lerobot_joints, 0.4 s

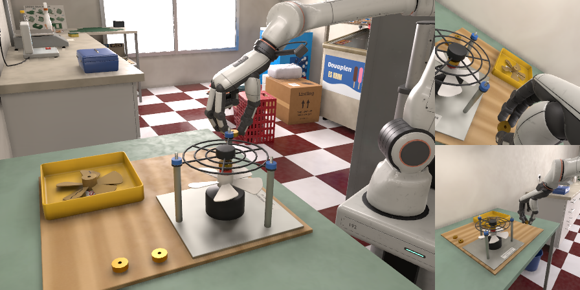R joints 50 -20 121 3 52 -42, 394 -303 951, 0 -1 -100, 86 -51 1, 16, tips 21 49 176, 34 86 178, 9 87 177, -14 58 83, -30 58 75. Torso joints 316. Base. Camera 1065 313 1272, -65 -66 -37, -71 70 0
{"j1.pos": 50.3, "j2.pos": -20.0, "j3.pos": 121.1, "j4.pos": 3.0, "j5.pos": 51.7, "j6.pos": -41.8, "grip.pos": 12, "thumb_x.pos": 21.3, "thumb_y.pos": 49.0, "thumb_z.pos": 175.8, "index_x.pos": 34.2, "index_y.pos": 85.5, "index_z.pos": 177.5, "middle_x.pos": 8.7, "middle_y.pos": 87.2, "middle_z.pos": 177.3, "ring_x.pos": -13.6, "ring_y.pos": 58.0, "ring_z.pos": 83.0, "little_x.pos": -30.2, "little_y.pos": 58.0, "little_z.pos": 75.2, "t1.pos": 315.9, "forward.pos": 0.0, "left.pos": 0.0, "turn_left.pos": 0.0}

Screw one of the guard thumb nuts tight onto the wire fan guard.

{"j1.pos": 51.0, "j2.pos": -13.5, "j3.pos": 106.8, "j4.pos": 9.0, "j5.pos": 72.8, "j6.pos": -74.0, "grip.pos": 1, "thumb_x.pos": 22.2, "thumb_y.pos": 65.9, "thumb_z.pos": 170.8, "index_x.pos": 32.2, "index_y.pos": 75.5, "index_z.pos": 174.5, "middle_x.pos": 8.8, "middle_y.pos": 79.2, "middle_z.pos": 174.2, "ring_x.pos": -14.8, "ring_y.pos": 60.3, "ring_z.pos": 79.8, "little_x.pos": -30.2, "little_y.pos": 59.0, "little_z.pos": 72.2, "t1.pos": 315.8, "forward.pos": 0.2, "left.pos": 0.0, "turn_left.pos": 0.0}
